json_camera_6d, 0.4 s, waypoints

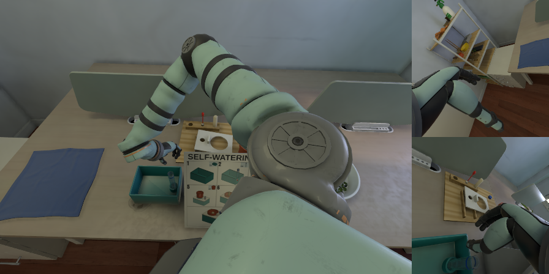R -134 81 688, -3 64 77, 71 -53 46, 30, tips 13 18 105, 18 61 106, 4 61 106. L -548 191 -64, -3 66 75, 80 46 -38, 81, tips 13 10 103, 18 -89 104, 3 -90 105. Base. Head -54 48. Camera 1485, 3 -66 -75
{"right": {"position": [-0.134, 0.081, 0.688], "rotation": [-0.706, -0.557, 0.438, 0.708, -0.533, 0.464], "gripper": 0.030, "thumb": [0.013, 0.018, 0.105], "index": [0.018, 0.061, 0.106], "middle": [0.004, 0.061, 0.106]}, "left": {"position": [-0.548, 0.191, -0.064], "rotation": [0.594, -0.591, 0.545, 0.804, 0.461, -0.377], "gripper": 0.081, "thumb": [0.013, 0.010, 0.103], "index": [0.018, -0.089, 0.104], "middle": [0.003, -0.090, 0.105]}, "base": [0.000, 0.000, 0.000], "head": [-0.937, 0.831]}

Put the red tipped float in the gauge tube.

{"right": {"position": [-0.117, -0.022, 0.778], "rotation": [-0.769, -0.501, 0.396, 0.638, -0.576, 0.511], "gripper": 0.031, "thumb": [0.013, 0.018, 0.105], "index": [0.018, 0.061, 0.106], "middle": [0.004, 0.062, 0.106]}, "left": {"position": [-0.549, 0.190, -0.064], "rotation": [0.594, -0.591, 0.545, 0.804, 0.460, -0.377], "gripper": 0.081, "thumb": [0.013, 0.010, 0.103], "index": [0.018, -0.089, 0.104], "middle": [0.003, -0.090, 0.105]}, "base": [0.000, 0.000, 0.000], "head": [-0.934, 0.831]}
